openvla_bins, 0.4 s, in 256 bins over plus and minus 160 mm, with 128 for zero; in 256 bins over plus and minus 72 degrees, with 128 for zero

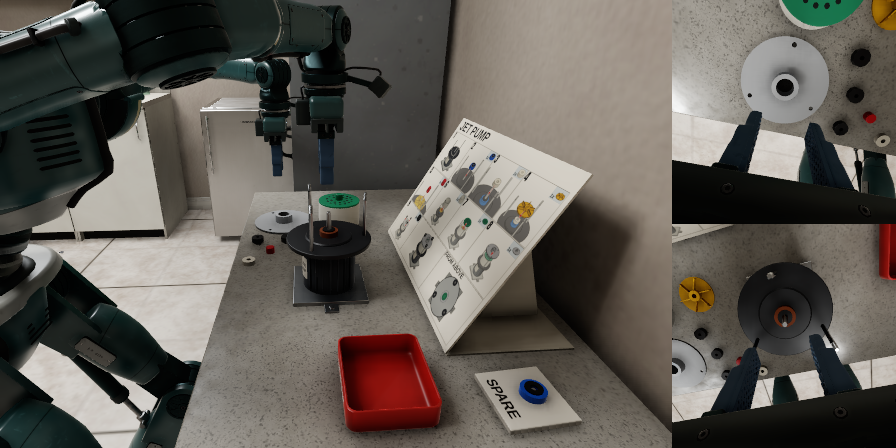R -16 -86 670, 0 91 41, 8 41 -91, 50. L -137 -132 968, -1 92 39, 8 39 -92, 44. Base. Camera 404, 0 -92 -40

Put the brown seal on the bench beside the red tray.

130 158 140 128 128 128 115 128 128 128 128 128 128 102 128 128 128
